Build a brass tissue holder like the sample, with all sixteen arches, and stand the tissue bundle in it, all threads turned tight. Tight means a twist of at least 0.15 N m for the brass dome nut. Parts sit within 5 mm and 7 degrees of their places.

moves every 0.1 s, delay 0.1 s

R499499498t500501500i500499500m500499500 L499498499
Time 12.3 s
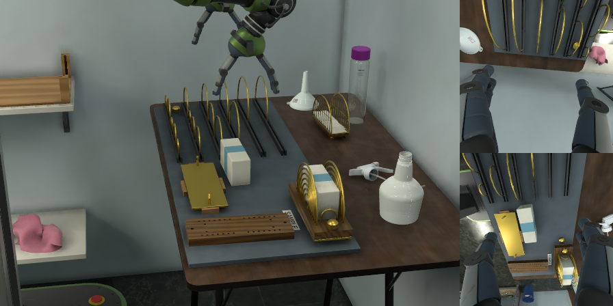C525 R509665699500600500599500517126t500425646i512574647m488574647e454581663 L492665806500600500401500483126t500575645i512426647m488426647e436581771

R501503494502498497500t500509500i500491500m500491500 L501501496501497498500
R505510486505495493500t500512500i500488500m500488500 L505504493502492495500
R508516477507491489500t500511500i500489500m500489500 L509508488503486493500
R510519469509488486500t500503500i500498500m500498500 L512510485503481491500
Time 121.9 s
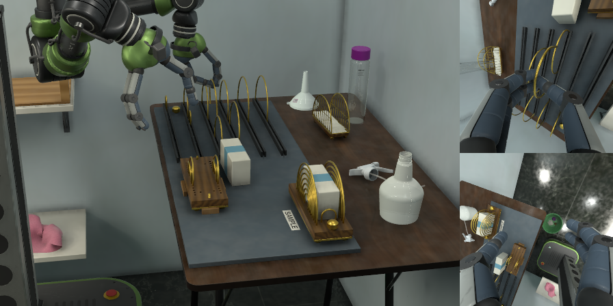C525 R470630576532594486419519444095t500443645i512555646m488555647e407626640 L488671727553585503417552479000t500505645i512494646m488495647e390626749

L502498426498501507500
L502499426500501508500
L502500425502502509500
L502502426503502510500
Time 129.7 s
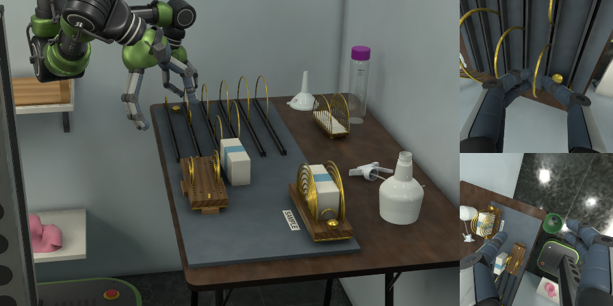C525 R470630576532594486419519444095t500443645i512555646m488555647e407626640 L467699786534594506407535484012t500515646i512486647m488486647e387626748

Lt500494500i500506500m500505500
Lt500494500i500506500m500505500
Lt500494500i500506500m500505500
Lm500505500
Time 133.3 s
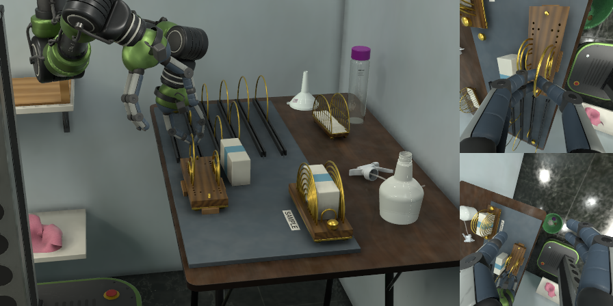C525 R470630576532594486419519444095t500443645i512555646m488555647e407626640 L477684663533594506407534484000t500505645i512496647m488494647e413619724

L499510499
L499505500
hold
hold
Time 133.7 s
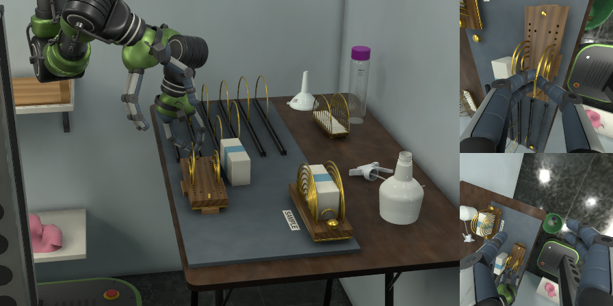C525 R470630576532594486419519444095t500443645i512555646m488555647e407626640 L477688663533594506407534484000t500505645i512496647m488494647e414618723

hold
L498500501
L497500500500498500500
L496501500
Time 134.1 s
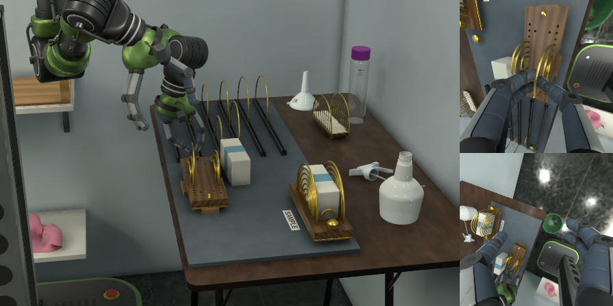C525 R470630576532594486419519444095t500443645i512555646m488555647e407626640 L477688663533594506407534484000t500505645i512496647m488494647e414618723

L496501500500497500500
L497503500
L498505500
L499507500
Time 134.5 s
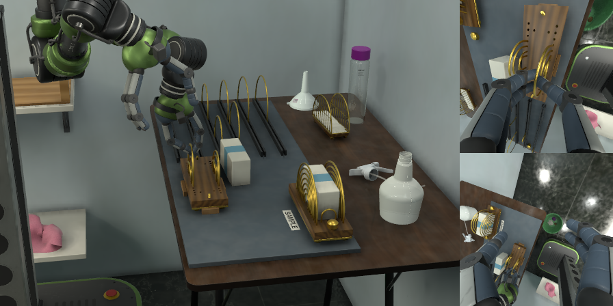C525 R470630576532594486419519444095t500443645i512555646m488555647e407626640 L476689662533594507408534481000t500505645i512496647m488494647e414619723

L499507501
L499505501
hold
hold
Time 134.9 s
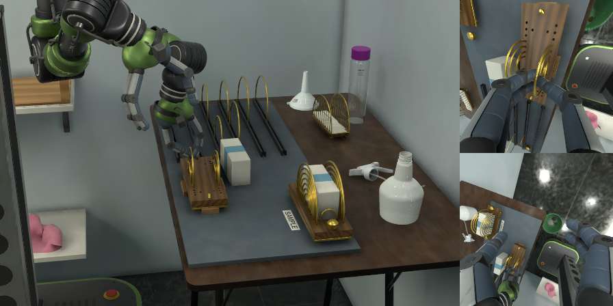C525 R470630576532594486419519444095t500443645i512555646m488555647e407626640 L476691662533594507408534481000t500505645i512496647m488494647e414618723

hold
hold
Lt500502500i500498500m500498500
Lt500510500i500491500m500491500
Lt500514500i500486500m500487500
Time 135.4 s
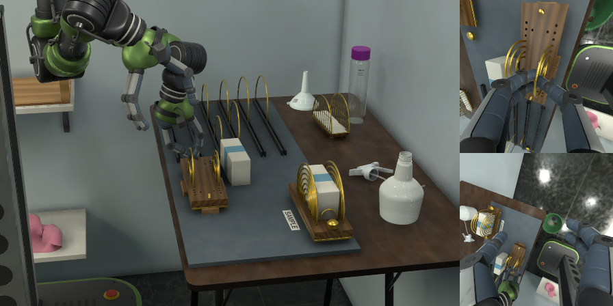C525 R470630576532594486419519444095t500443645i512555646m488555647e407626640 L476691662533594507408534481000t500506645i512495647m488494646e414618723

Lt500512500
Li500492500
Lt500503500
hold
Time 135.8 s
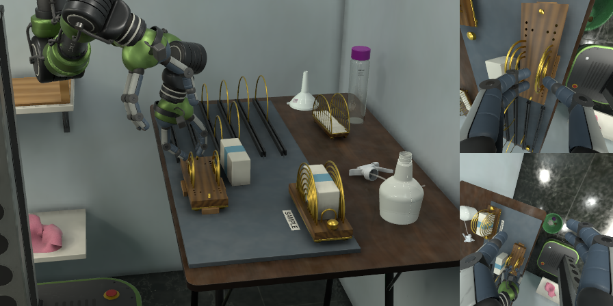C525 R470630576532594486419519444095t500443645i512555646m488555647e407626640 L476691662533594507408534481021t500519645i512482647m488482647e414618723

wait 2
R499499501502503502500 L496491500t500507500i500493500m500493500
R499499500503506504500 L494480500500501500500
R499499499505509506500 L497467500500507500500t500506500m500494500
R498500499506510506500 L505460501500515500500
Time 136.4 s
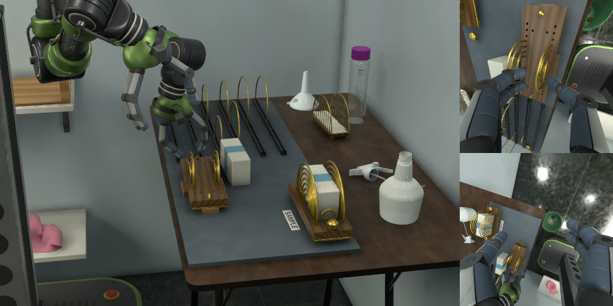C525 R470630575529595487417518447095t500443645i512555646m488555647e407626640 L475688662533594507408534481033t500525645i512476647m488476647e414619723

R498500500506510506500 L516463502498528499500
R499500500505508505500 L525470503496538497500
R499499500503505503500 L530479504495546493500
L532483504495550491500
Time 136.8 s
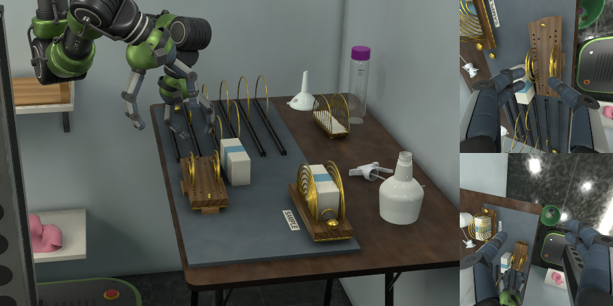C525 R470630575521597491411515457095t500443645i512555646m488555647e408625637 L481677662535593493407536510036t500527645i512474647m488474647e414619724

L532486503499553490500
L532486503503555491500
L533486502509556493500
L533486501513555497500
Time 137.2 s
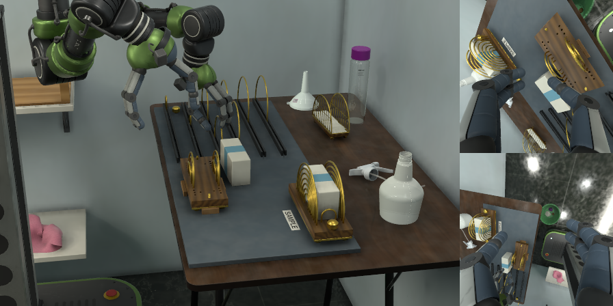C525 R469630575520598491410515459095t500443645i512555646m488555647e409625637 L492672663534590471432544558036t500527645i512474647m488474647e418618724

L534486500518553504500
L534485500521551510500
L534484500520549511500
L534484501516549508500
